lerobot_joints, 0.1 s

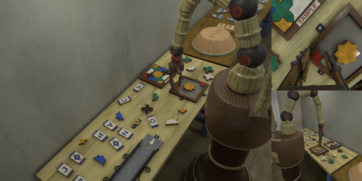R joints 29 23 44 102 0 12 36, 410 -212 903, -1 0 -100, -91 -42 1, 39. Torso joints 392. Base. Camera 252 1015 1963, 26 -70 -67, -96 -28 -8
{"j1.pos": 29.2, "j2.pos": 23.0, "j3.pos": 43.8, "j4.pos": 101.8, "j5.pos": -0.5, "j6.pos": 11.6, "j7.pos": 36.5, "grip.pos": 30, "t1.pos": 391.6, "forward.pos": 0.0, "left.pos": 0.0, "turn_left.pos": 0.0}

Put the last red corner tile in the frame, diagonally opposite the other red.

{"j1.pos": 29.0, "j2.pos": 23.6, "j3.pos": 43.9, "j4.pos": 101.3, "j5.pos": -0.5, "j6.pos": 11.3, "j7.pos": 36.6, "grip.pos": 26, "t1.pos": 391.6, "forward.pos": 0.0, "left.pos": 0.0, "turn_left.pos": 0.0}
